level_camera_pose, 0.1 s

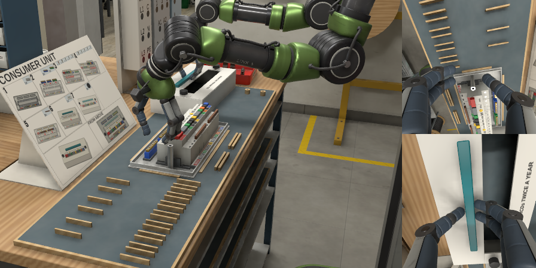R -36 531 1653, 0 100 0, 93 0 -36, 16, tips 0 -16 145, 12 17 147, -12 17 147. L -91 479 1058, 1 100 1, -83 0 55, 45, tips 0 31 146, 12 -30 147, -12 -30 146. Base. Camera 1509, 1 41 91, 100 -1 0
R491633663500600500593500464016t500500500i500500500m500500500 L477620515501600501417500555045t500500500i500500500m500500500 B500500500

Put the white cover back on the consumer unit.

R491633663500600500593500464013t500505500i500502500m500501500 Lt500501499
